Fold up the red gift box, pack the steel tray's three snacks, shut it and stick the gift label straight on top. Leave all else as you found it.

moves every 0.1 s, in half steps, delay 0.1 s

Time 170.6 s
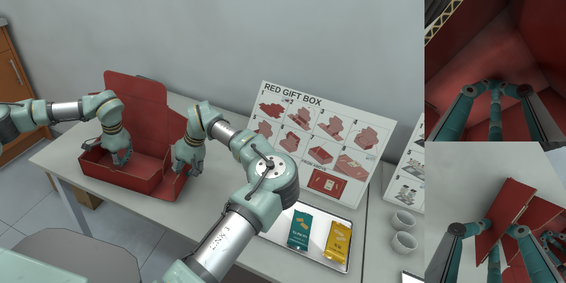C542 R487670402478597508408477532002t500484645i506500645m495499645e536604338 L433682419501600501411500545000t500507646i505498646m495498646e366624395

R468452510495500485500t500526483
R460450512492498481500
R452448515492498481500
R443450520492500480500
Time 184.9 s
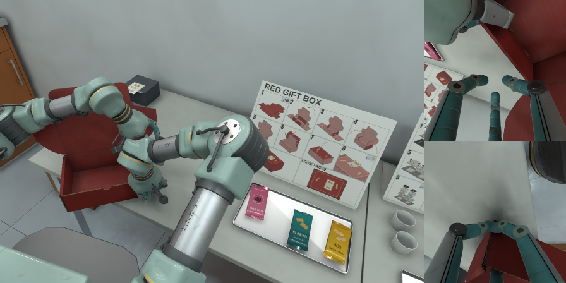C542 R462680388499596529402505480005t500488642i502496641m490510643e517587344 L463655414544587521413547488030t500523647i520489647m480488647e371627395

L485512500
L494508500
L497504499
hold
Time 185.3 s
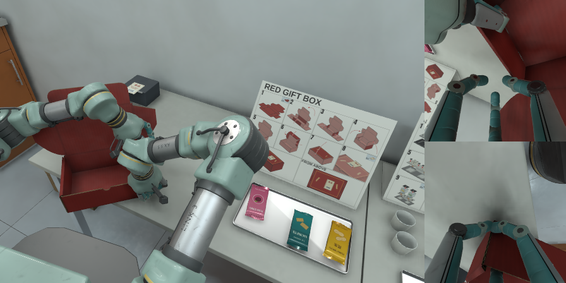C542 R462680388499596529402505480005t500488642i502496641m490510643e517588344 L459657415543587524414548481030t500523647i520489647m480488647e368629395

hold
hold
L495500497
L491504497
L491508497
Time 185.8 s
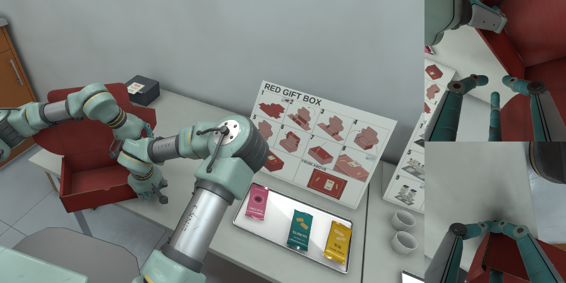C542 R462680388499596529402505480005t500488642i502496641m490510643e517588344 L459658415543587524414548481030t500523647i520489647m480488647e368630395

L495508497
L499508498
L499510498
L499512496
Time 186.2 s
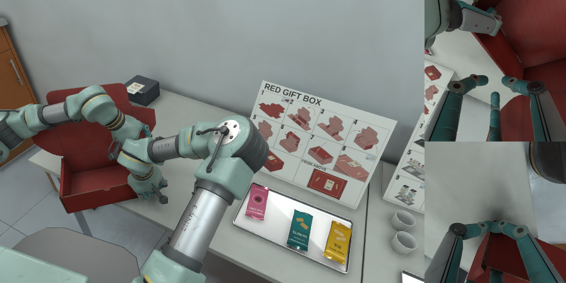C542 R462680388499596529402505480005t500488642i502496641m490510643e517588344 L458660415543587524414548482029t500521646i520489647m480488647e366631395

L499512496t500503501
L499510496t500505502
Lt500507503
Lt500508504
L501508497t500510504
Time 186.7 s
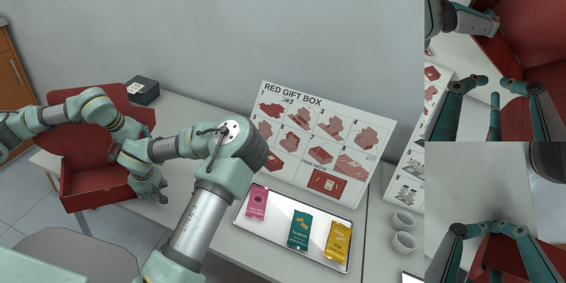C542 R462680388499596529402505480004t500488642i502496641m490510643e517588344 L457660415543587524414548482027t500518644i520489647m480488647e366632395

Lt500511504
Lt500512504
L499514498t500513504
L499520496t500513505
L497526497t500514505
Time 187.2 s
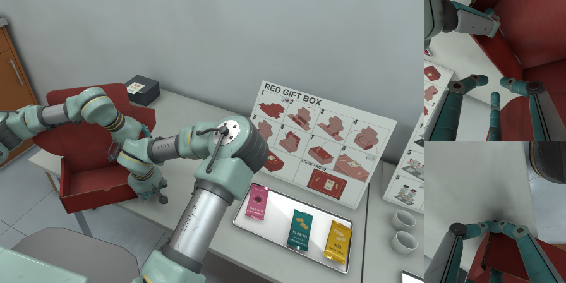C542 R462680387499596529402505480004t500488642i502496641m490510643e517588344 L458660415543587524414548482027t500518645i520489647m480488647e366632395

L499532496t500516506
L499540496t500518506
L499548496t500521507
L501548496t500524508
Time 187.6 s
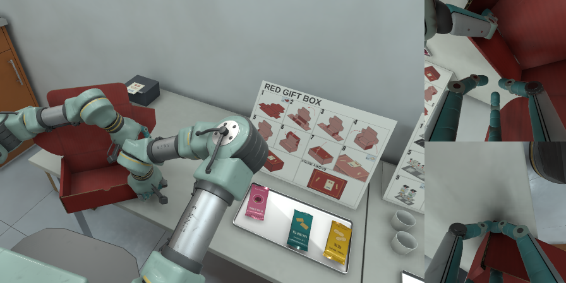C542 R462680387499596529402505480004t500488642i502496641m490510643e517588344 L457661414544586525414548482025t500514643i520489647m480488647e365633395

Lt500528509
L503538497t500532511
Lt500535511
Lt500538511
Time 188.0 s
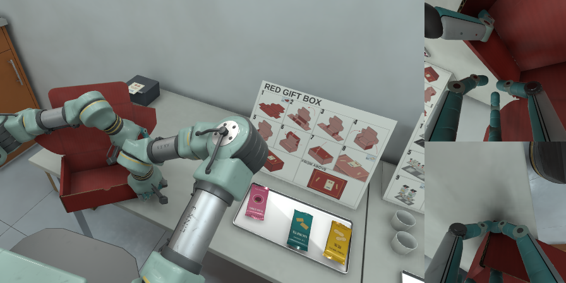C542 R462680387499596529402505480004t500487643i502496641m490509643e517588344 L456663414544586525414549482022t500511640i520489647m480488647e364634395

Lt500540511
Lt500542511
Lt500543511
Rt500520487i474489477m523483480 Lt500545511
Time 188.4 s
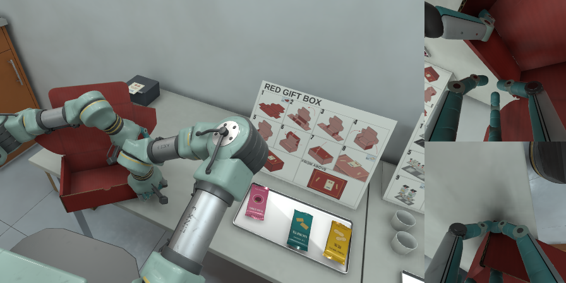C542 R462680387499596529402505480004t500487643i502496641m490509643e517588344 L457663414544586525414549482023t500512641i520489647m480488647e365634395

Rt500507496i491498493m510490492 Lt500545510
Rt500490503i514512504m492501502 Lt500546510
Rt500483504i524518506m484505504 Lt500547509
Ri524517506m482506504 Lt500547509
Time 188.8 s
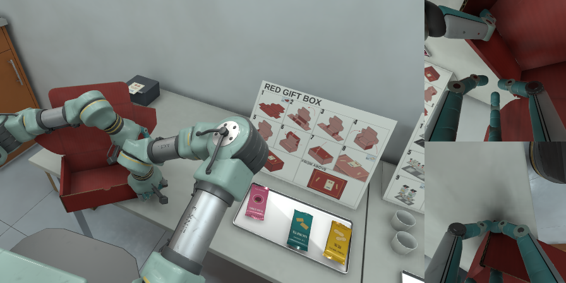C542 R462680387499596529402505480007t500485643i504497641m489510643e517588344 L457662414544586525415549482024t500514642i520489647m480488647e365634395

Ri514510503m485506503
Rm495502501
Rm501500500
hold
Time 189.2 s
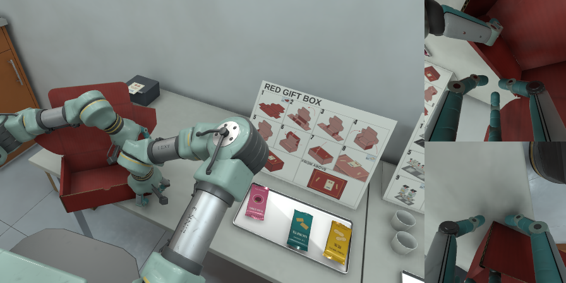C542 R462680387499596529402505480045t500470647i526514647m473515647e518588344 L457662414544586525415549482025t500515642i520489647m480488647e365634395

R498498501
R496498501
R494496502
R496496501 L501538497
R496496501 L506528498
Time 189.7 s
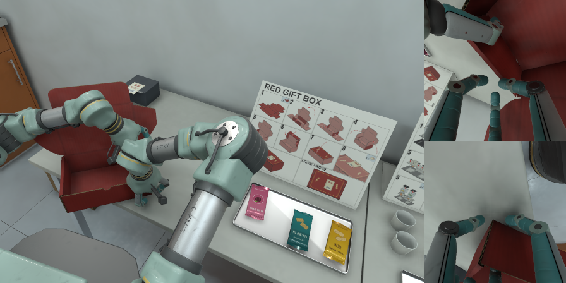C542 R462679387499596529402505480044t500470647i526515647m474515647e517588344 L457662414544586525415549482025t500515642i520489647m480488647e365634395

L510518499
R498498501 L513512500
L513506500
L509502501t500536505
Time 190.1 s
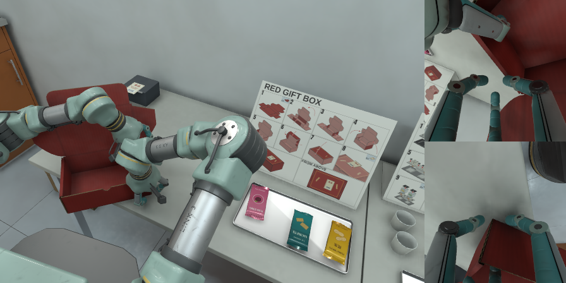C542 R461679388499596529402505480044t500470647i526515647m474515647e517588344 L459660415544586525414548482032t500526646i520489647m480488647e367632395

L507500502t500531504
L505496503t500526503
L504494501t500519503
Rm500499500 L502490499t500513502
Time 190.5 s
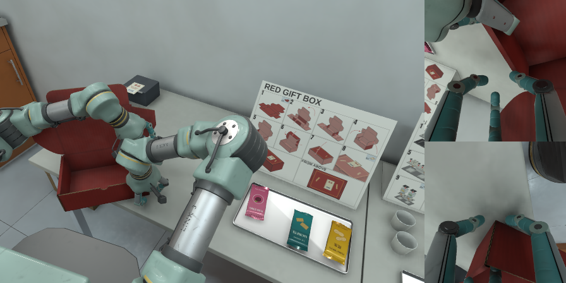C542 R461679388499596529402505480044t500470647i526515647m474516647e517588344 L461657415543587524414548482041t500539650i520489647m480488647e369629395

L500486500t500507501
Rm500498500 L497484499t500501500
Rm500497500 L497484499t500495499
L499488496t500483497
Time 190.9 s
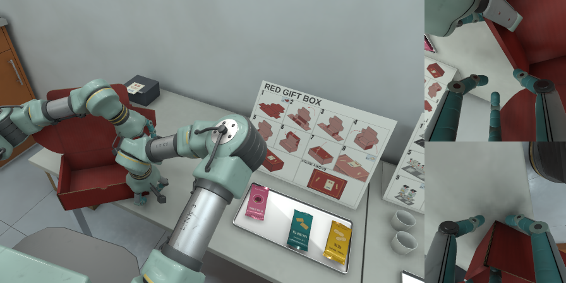C542 R461679388499596529402505479044t500470647i526515647m474516647e517587344 L461655416543587524414548481045t500544651i520489647m480488647e370628395

Lt500482496
Lt500486497
R499498498 Lt500493498
Rm501500500
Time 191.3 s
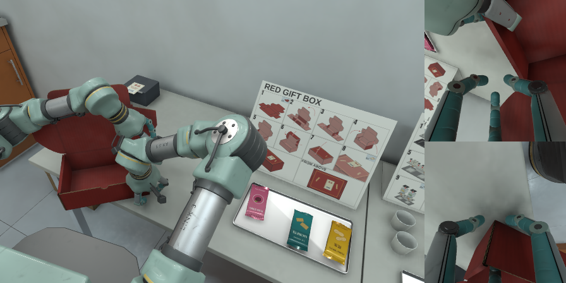C542 R461679388499596529402505480044t500470647i526515647m474515647e517587344 L461654415543587524414548481032t500525647i520489647m480488647e370627395

R497492497 L487492493t500501500i502499500m498499500
R492482494 L459482483
R491458492 L431470473502502499500
R493428492e497456476 L416466465503506503500
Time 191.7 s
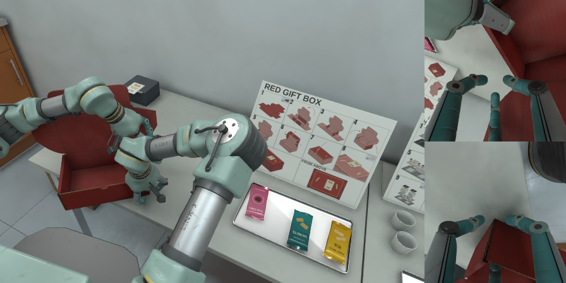C542 R460678387499596529402505480043t500470647i526515647m474515647e516587344 L457653414543587524414548482034t500525647i521488647m478488647e367627395

R503402489 L414466459505520509500
R516388483m499500500 L417472456508542519500
R531398478 L421478453510560526500
R548426479 L424480450511570528500
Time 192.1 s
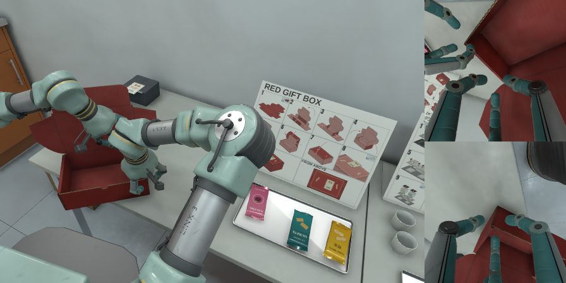C542 R462660385499596530402505480044t500470647i526515647m474515647e518577337 L441647407541589521409542499034t500525647i522488647m478487647e354622393

R546456494496500501500t500505500i496498500m505497500 L425480446510574526500
R523480520490498503500 L429480440508574525500
R497492545484496503500t500505500i495498500m505497500 L432480435507574523500
R480498558480494504500t500504499i495497498m505497498 L436480430505576522500
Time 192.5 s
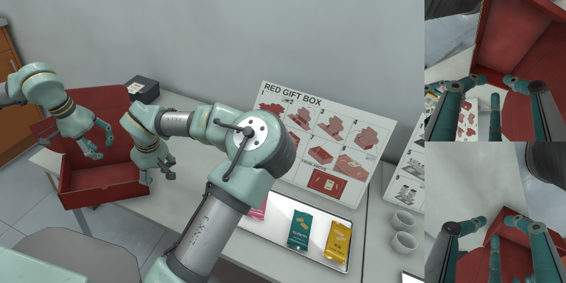C542 R468652386497597526402503479036t500474647i523513647m478512647e524574330 L427644396533594509414526543034t500525647i522488647m478487647e343615389

R477500560479494506500t500512495i485491493m515492493 L440480428503574518500
R476500558480496508500t500503499i497498499m504498499 L449480430502570514500
R473504554481496508500t500506498i492496497m509495497 L458482440501558510500
R469510549481496508500t500494503i507504504m493504504 L469486453499544509500
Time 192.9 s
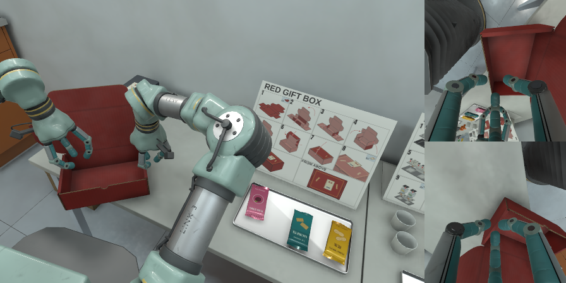C542 R463653397493599512403496476017t500482644i514508643m487507644e517579339 L416641383524597499440516578034t500525647i522488647m478487647e337609386

R465514544483494507500t500495502m493504503 L479490471498530507500
R466516538483494507500 L489496485
R470516530487496506500
R477512522489498504500 L501498496500500500500
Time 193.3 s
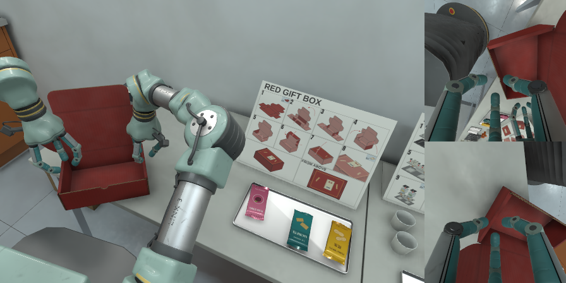C542 R457656405488599500404489473028t500477646i519511647m481511647e507585348 L412640378520598494454515587034t500525647i522488647m478487647e335606384

R486506510
R495502504
R499500498501500502500
hold
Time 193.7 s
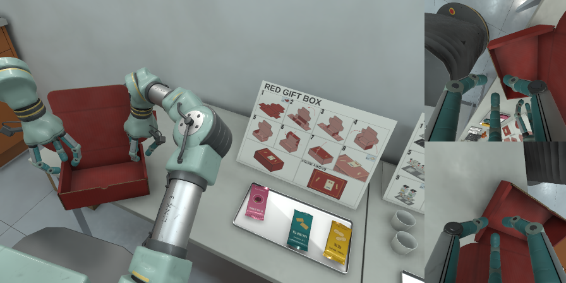C542 R454657407487599496405487473029t500477646i520511647m481511647e501589352 L412640378520598494454515587034t500525647i522488647m478487647e335606384

hold
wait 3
R503496497 L503496497
hold
hold
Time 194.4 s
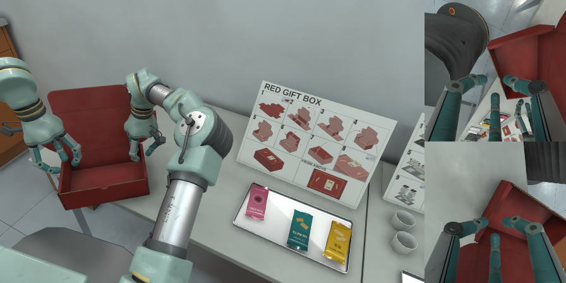C542 R454657407486599496405486473029t500477646i520511647m481511647e502589351 L412640378520598494454515587034t500525647i522488647m478487647e335606384

hold
R501524496
R501550496
R503572495499500498500
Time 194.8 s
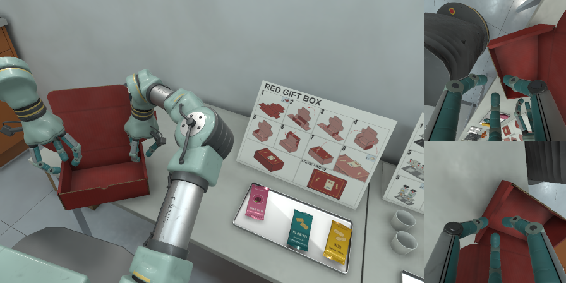C542 R454660407486599496405486473030t500477646i520511647m481511647e502590352 L412640378520598494454515587034t500525647i522488647m478487647e335606384

R503568495
R501546496
hold
hold
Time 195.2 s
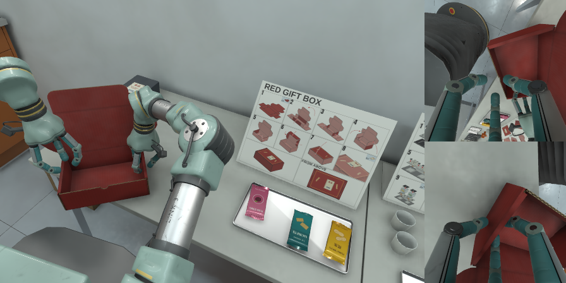C542 R454671407487599496405487473030t500477646i520511647m481511647e503596354 L412640378520598494454515587034t500525647i522488647m478487647e335606384

Rt500504500i496498500m504498500
Ri495497500
R503498497t500504500m505497500
Rt500504500i495497500m505497500
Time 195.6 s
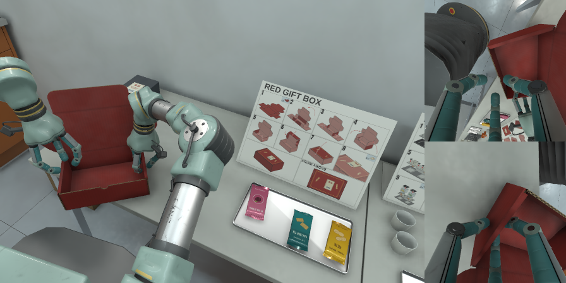C542 R454671407487599496405487473022t500480646i516509647m484509647e504596354 L412640378520598494454515587034t500525647i522488647m478487647e335606384

Rt500504500i495497500m505497500
R501498497t500504501i495497500m505497500
Rt500499500i495497499m505497499
Rm506496499
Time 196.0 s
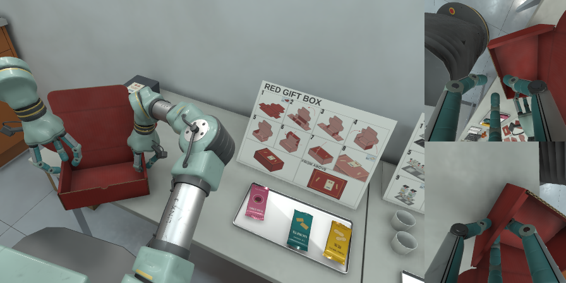C542 R455671407487599496405487473014t500484647i512507647m488507648e504596354 L412640378520598494454515587034t500525647i522488647m478487647e335606384

Ri499499499m506496499
hold
Rt500502499i498499499m502498498
Rt500508497i490494495m509494494
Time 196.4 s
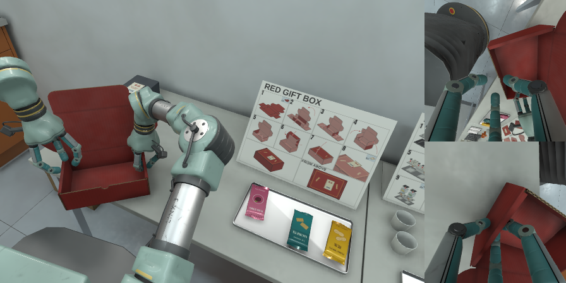C542 R455671407487599496405487473011t500481647i510506647m492505648e504596354 L412640378520598494454515587034t500525647i522488647m478487647e335606384

Rt500514493i483490489m517490488
Rt500518491i480488485m521487484
Ri482489486
R501496497i482489487m519488485
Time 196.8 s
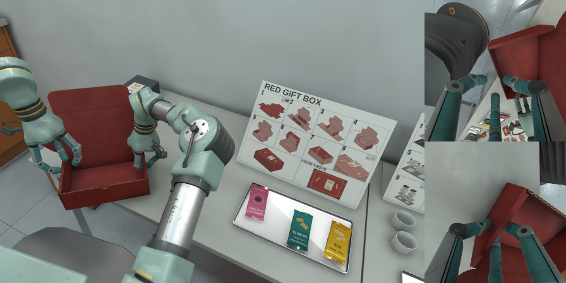C542 R455671407487599496405487473004t500484646i506504645m495504646e504596354 L412640378520598494454515587034t500525647i522488647m478487647e335606384

hold
R504496499
R504498499
hold
R505498496
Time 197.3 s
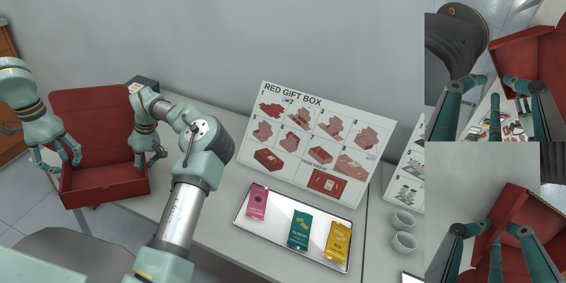C542 R455671407487599496405487473004t500484646i506505645m495504646e504596354 L412640378520598494454515587034t500525647i522488647m478487647e335606384

R513498496500504500500
R522498495500508500500
R530498497501514502500
R536496495501516502500
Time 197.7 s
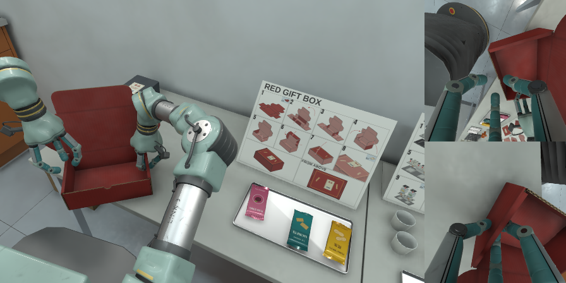C542 R457671407487599496404487476004t500484646i506504645m495505646e505596354 L412640378520598494454515587034t500525647i522488647m478487647e335606384

R542496493500520500500 L500494508502504499500
R543496491500520500500 L495490518502506499500
R545498490500522500500 L492486528502506499500
R546498488500522500500 L492486528502506499500
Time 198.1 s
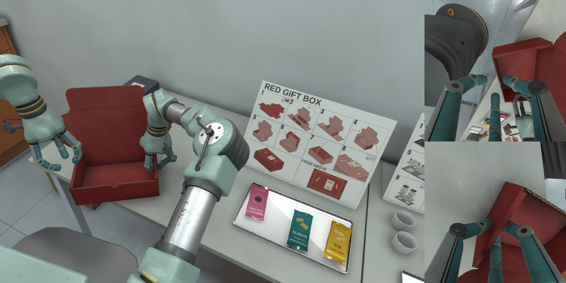C542 R465671406487599498402487488004t500484646i506504645m495505645e511596351 L412639381521598494456515588034t500525647i522488647m478487647e335606384

R550496485500524500500 L492486528503508501500
R549496481500524500500 L492486530503508501500
R550496478500524500500 L492486530502508499500
R547498477500524500500e534492475 L492486528502508499500
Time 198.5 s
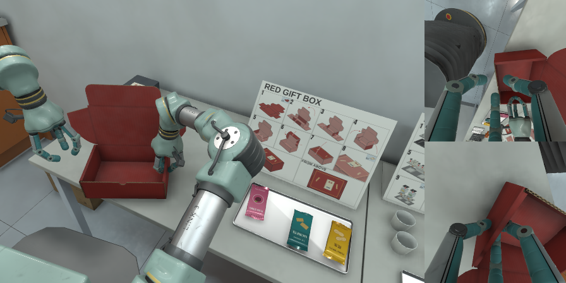C542 R474671404487599500401487503004t500484646i506504645m495505645e518595347 L410637386520598494460514591034t500525647i522488647m478487647e333604383

R547498475500524500500 L492486528502508499500
R543496476500522500500 L492486528503506501500
R540498475500520500500 L492486528502506499500
R537496476500518500500 L492486528502508499500
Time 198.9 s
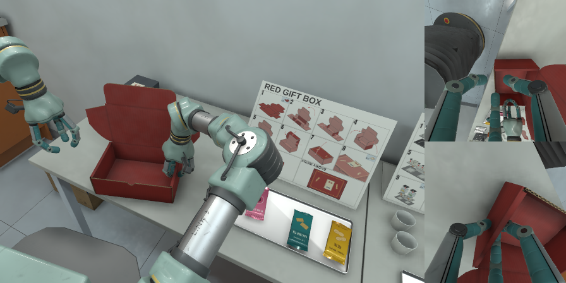C542 R482671400487599502402487518004t500484646i506504645m495505645e525593342 L408634392520598494464513593034t500525647i522488647m478487647e333603382

R531496478500516500500 L492488528502508499500
R526496482501514502500t500512494i486491491m514490490 L493488523503506501500
R515498487t500504498i495497497m505496497 L495490518503504501500
R506498494500504500500t500499500i501500500m499500500 L497492511
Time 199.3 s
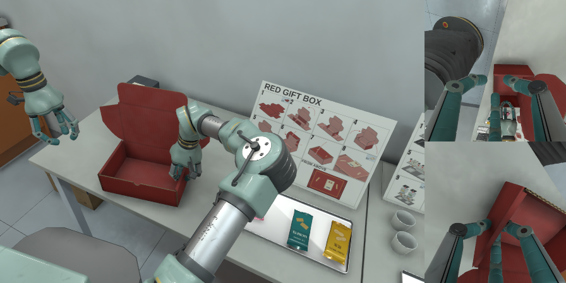C542 R488671397487599504405486527005t500484646i506505645m495505646e530592337 L407633397520598494469512594034t500525647i522488647m478487647e333601382

Rt500498500i502501500m498501500 L499494504502502499500
R497496499t500497500i502501500m497501500
R497496499t500497500i503502500m497502500 L499498498
R497496499t500492500i510505501m487506500
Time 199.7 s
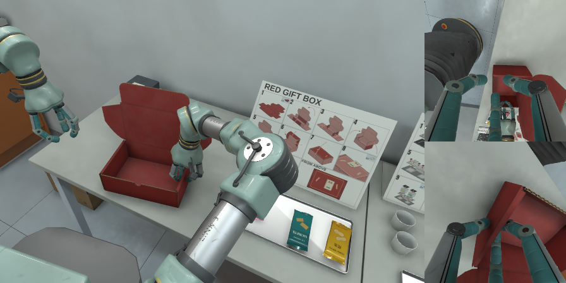C542 R488671397487599504405487528011t500480646i509506645m492506646e531592337 L406632399520598494470512595034t500525647i522488647m478487647e333601381

Ri510505501
R497490499t500498501i508504501
R497454499t500503500
R497420499m499500501
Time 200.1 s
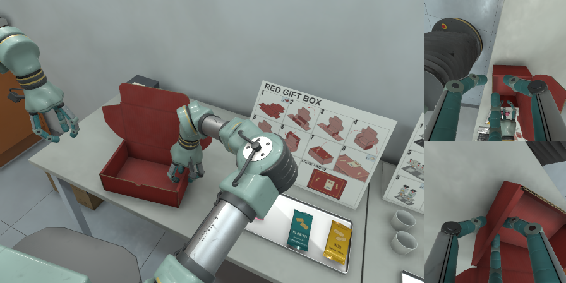C542 R487670397487599503405487528030t500474647i518511646m481512646e531592337 L406632399520598494470512595034t500525647i522488647m478487647e333601381

R499426498
Ri501500500
R501490496
hold
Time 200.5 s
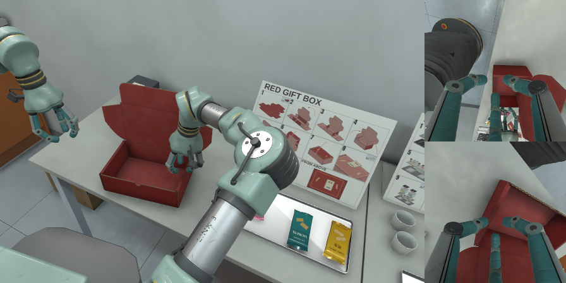C542 R487660397487599504405487528030t500477646i520511647m480512647e529586335 L406632398520598494470512595034t500525647i522488647m478487647e333601381

hold
R533464477t500496500i504502500m496502500
R568436456t500487500i511506500m489506500
R607442440t500480500i518510500m482510500
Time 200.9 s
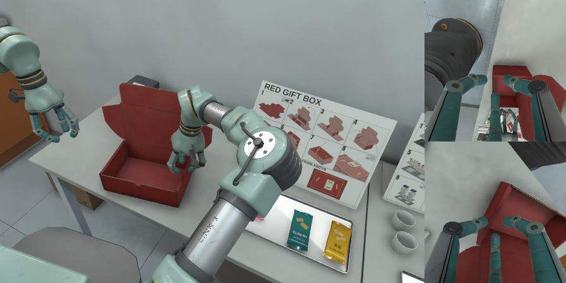C542 R490656395487599504405487528034t500475646i522512647m479513647e530585333 L406632399520598494470512595034t500525647i522488647m478487647e333601381

R627476436499502498500t500476500i522513500m478513500
R639502436497504497500t500479500i519511500m481511500
R641508440496506495500e568532429
R641510440496506493500e567544431
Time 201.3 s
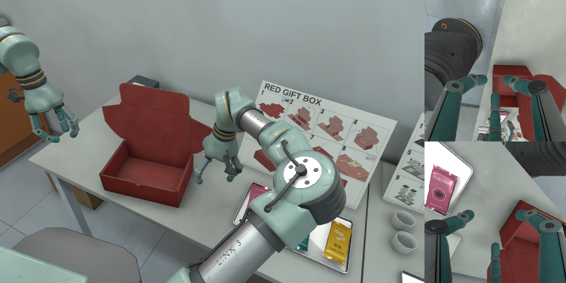C542 R514652384488599504405488530088t500447647i545526647m456526647e543583318 L407632398520598494470512595034t500525647i522488647m478487647e333601381

R641510440497506490500e559548434
R640510438497506490500e550542437
R638508439497508490500e542542441
R639508440495508491500e534538448
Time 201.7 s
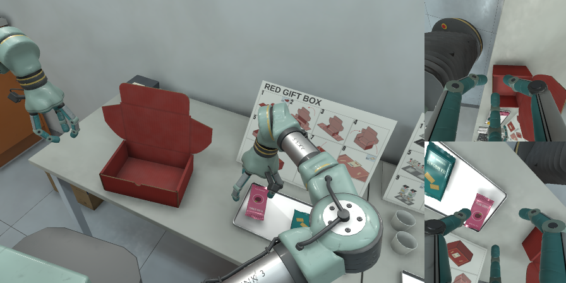C542 R540654373493600502406492534095t500444646i548528647m452528647e555591304 L407632399520598494470512595034t500525647i522488647m478487647e333601381

R635514442495508491500e530544453
R621534450497506490500e525546465
R600554463498506492500
R568558477498504494500
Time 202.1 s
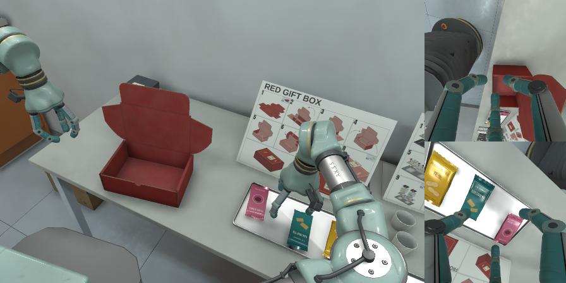C542 R564659363498600501408498538095t500444646i548528647m452528647e561600293 L407632399520598494470512595034t500525647i522488647m478487647e333601381

R541548485
R519526492
hold
hold
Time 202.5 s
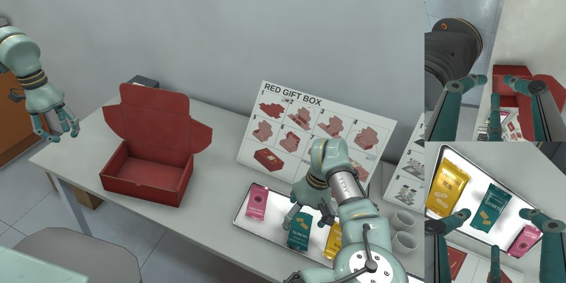C542 R572667361499600500408499539095t500444646i548528647m452528647e563605291 L407632399520598494470512595034t500525647i522488647m478487647e333601381

R497498499
hold
R499502498t500502500i499500500
R501524497500498500500t500501500
R503552497500496500500
